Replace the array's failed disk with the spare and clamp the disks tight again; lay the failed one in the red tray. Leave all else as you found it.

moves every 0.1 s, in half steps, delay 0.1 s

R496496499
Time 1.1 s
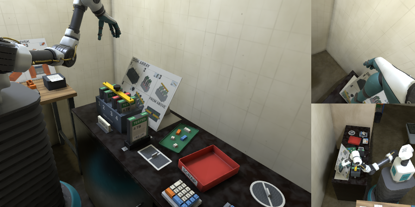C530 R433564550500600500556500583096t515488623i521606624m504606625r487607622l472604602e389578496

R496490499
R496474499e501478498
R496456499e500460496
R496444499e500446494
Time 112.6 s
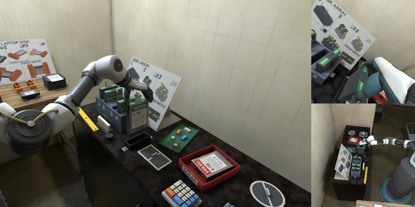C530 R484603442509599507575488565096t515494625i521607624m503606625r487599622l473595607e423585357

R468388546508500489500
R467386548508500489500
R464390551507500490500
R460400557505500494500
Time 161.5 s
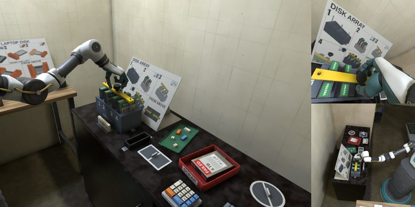C530 R455612489500600499586500550042t515518624i524576626m506576625r491540563l478540558e390591414

R498494499502384501500r500500502
R498494499502386501500
R498494499502394501500
R498494499502400501500t500502500i500497500m500497500
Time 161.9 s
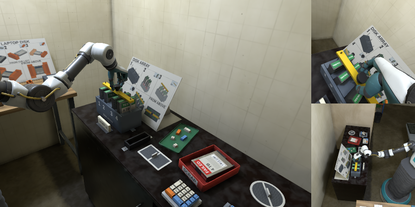C530 R455612489500600499525501597042t515519624i523575626m506575625r491540565l478540559e402586408

R497494498502420501500t500505500i500494500m500495500
R497494498502448501500m500495500
R497494498502494501500t500504500i500495500m500495500
R497494498500538500500t500501500i500498500m500499500
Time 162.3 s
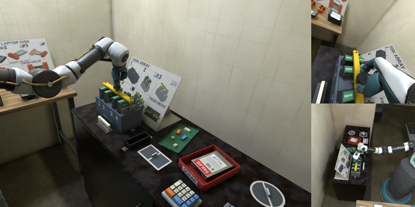C530 R455612489500600500478500598033t515523624i523570626m506571626r491540565l478540559e406575412

R496496495500568500500t501512497i499493498m500494497r499500499l501500499
R495496496500586500500t502525492i499487496m499488495r499500497l501500497
R497498498500598500500t503529490i498485495m499484494
R497496498501608498500t503525492m499485495r500500497
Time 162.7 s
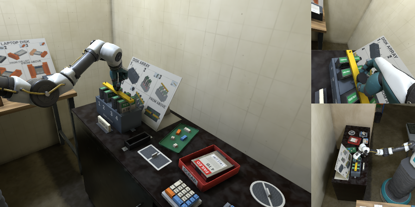C530 R455612489499600500526500597028t515527623i524568625m506571625r490540564l479540557e400589408

R497496498500614497500i498485496m500484495r500500497l501500498
R497496498498616499500t503523493m500485495l501500498
R497496498499614502500t502520494i498487497m500487496r500500497l500500498
R497496498500608500500t502516495i498489497m500489496r500501497l500500498
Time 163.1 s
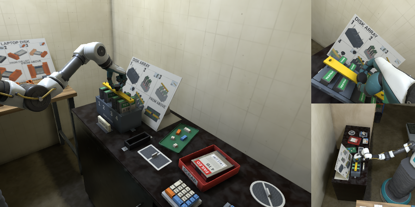C530 R455612489500600500586500551028t515527624i525568625m506570625r490540560l479540555e388590416

R495496496498596499500t501513497i498491498m500491497l500500498
R495496496498586499500t500509498i499494498m500493498
R495496496497568500500t500504499i499497499m500497499
R495496496497546500500t499500500i500501500m500501500r500499501l500500501
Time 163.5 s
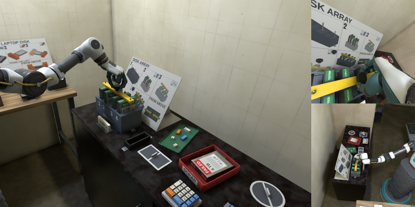C530 R455612489500600501599500489029t515526624i524568625m506570625r490541558l479540553e385576427

R494496495499524502500t500498500i500503500m500503500
R494496495500510500500t500496500i500505500m500504500
Rt500494500i499506500m500505500r500500502l500500502
Rm500502500l500500503
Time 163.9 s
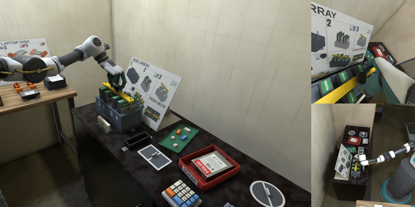C530 R455612489500600500596500473036t515523624i524573625m506574626r490540559l478540554e384571429

Ri499501500r500501504
R498496499500490500500r500500504l500501503
R498496499500468500500i500499500r500500504l501500502
R498496496500446500500
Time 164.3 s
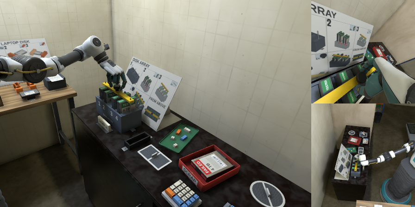C530 R455612489500600500598500478042t515519624i523575625m506576626r490540563l478540557e385575427

R496496495500434500500r500500502l500500501
R498496496500420500500l500500501
R498496496500402500500
R498496496500390500500
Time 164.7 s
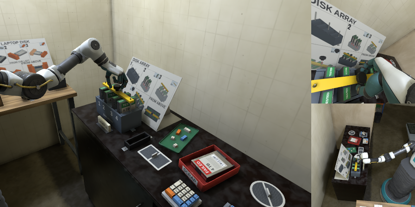C530 R455612489500600500596500527042t515519624i524575625m506575626r490540566l478540559e388589417

R498496496500384500500l501499501
R498496499500384500500
R498494499502386501500
R498494499502392501500
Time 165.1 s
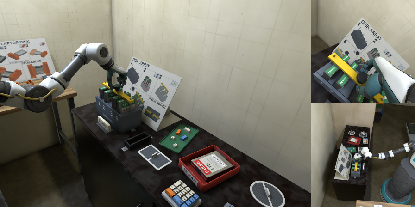C530 R455612489500600499548501588042t515519624i524575625m506575626r490540566l479539560e398590408

R500494497502398501500
R498494499502412501500t500504501i500495500m500494500
R498494499502438501500
R497496498500478500500t500504500i500495500m500494500
